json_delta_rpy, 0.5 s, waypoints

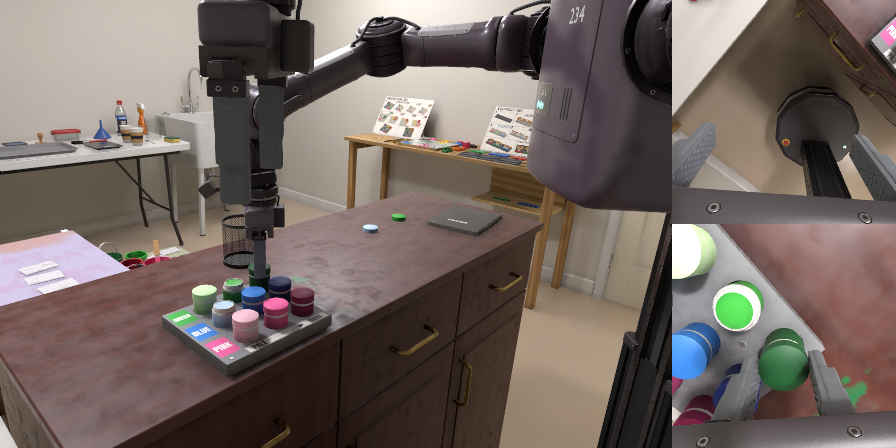R 551 -174 68, 0 0 -100, 25 -97 0, 39. L 451 245 342, 0 0 -100, 0 -100 0, 110. Base. Camera 355 631 429, 7 -95 -32, -100 -8 3

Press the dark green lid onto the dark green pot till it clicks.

{"right": {"position": {"x": 0.2, "y": -0.6, "z": -9.6}, "grip": 0.45}, "left": {"position": {"x": -0.1, "y": 0.0, "z": 0.0}}}
